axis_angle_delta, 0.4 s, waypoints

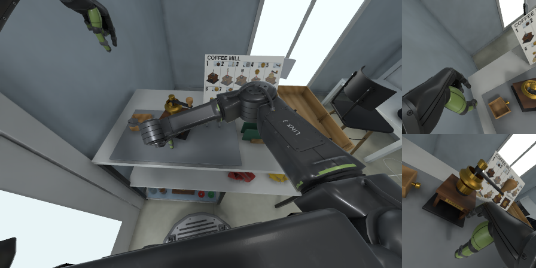R 477 25 86, 13 -7 -99, 84 -53 14, 92, tips 15 -12 123, 21 83 129, 4 108 125, -13 107 122, -28 103 103. L 650 195 396, -1 0 -100, -98 18 1, 19, tips 15 -23 124, 15 -71 125, 6 -44 74, -10 -40 66, -21 -39 60. Base. Camera 94 -8 557, 62 -11 -78, -18 -98 0

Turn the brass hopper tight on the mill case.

right position: 0.8 -3.2 0.2; rotation: -0.05 0.06 1.00 2.1; gripper: 9.6; thumb: 0.0 0.0 0.0; index: 0.0 4.2 -1.6; middle: 0.0 0.0 0.0; little: 0.0 0.1 -0.1
left position: 0.2 -0.3 0.0; rotation: 0.70 0.71 -0.02 0.1; gripper: 1.8; thumb: 0.0 0.0 0.0; index: 0.0 0.0 0.0; middle: 0.0 0.1 0.0; ring: 0.0 0.0 -0.1; little: 0.0 0.0 0.0
base: 0.0 0.0 -0.1
